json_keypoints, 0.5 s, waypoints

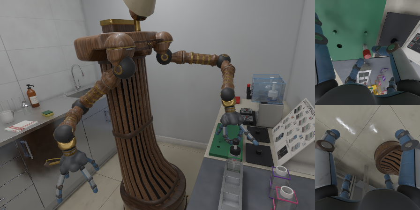R 3 -617 56, 0 0 -100, 0 100 0, 195, tips 0 -110 179, 109 0 179, 0 109 179, -109 0 179. L 646 0 85, 22 -16 -96, 58 81 0, 42, tips 0 31 179, 146 0 157, 0 -30 179, -143 0 160. Base. Camera 726 -983 695, -49 80 -36, 87 49 -9
{"right": {"points": [3.1, -617.3, 176.1, 2.8, -724.8, 55.9, 2.9, -509.4, 56.3], "thumb": [0.0, -109.6, 178.9], "index": [109.4, 0.0, 179.0], "middle": [0.0, 109.4, 179.0], "ring": [-109.4, 0.0, 179.0]}, "left": {"points": [619.7, 19.8, 200.0, 664.3, 25.3, 84.5, 628.3, -24.7, 84.7], "thumb": [0.0, 30.8, 179.2], "index": [146.2, 0.1, 157.5], "middle": [-0.4, -30.4, 178.8], "ring": [-143.5, 0.0, 159.9]}, "base": [0.0, 0.0, 0.000]}

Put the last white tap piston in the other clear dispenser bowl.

{"right": {"points": [3.4, -616.6, 176.7, 3.3, -724.2, 56.5, 3.3, -508.8, 56.8]}, "left": {"points": [618.8, 20.0, 192.1, 652.6, 10.3, 76.7, 638.5, -9.3, 76.8], "thumb": [0.0, 10.0, 173.4], "index": [141.2, 0.1, 161.5], "middle": [-0.4, -6.5, 171.2], "ring": [-141.5, 0.0, 161.9]}, "base": [0.3, 0.4, 0.000]}
